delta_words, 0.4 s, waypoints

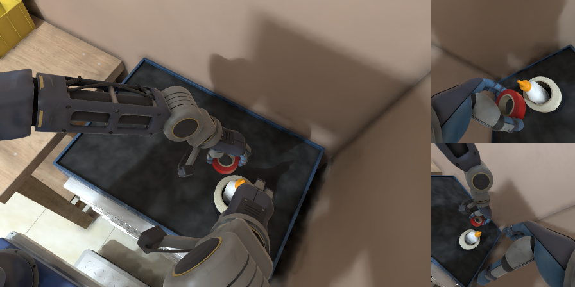R 68 456 92, 0 100 0, 48 0 88, 81, tips 13 -10 103, 18 89 104, 3 90 105, -11 90 102. L 80 646 262, 0 100 0, -100 0 -5, 55, tips 13 -4 105, 20 -71 106, 5 -72 105, -8 -35 47. Camera 850, 8 90 42, 100 -8 0

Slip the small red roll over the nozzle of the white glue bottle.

L right 45 down 2 near 41 cw 10 close 15t500489500i500506500m500507499r500500501
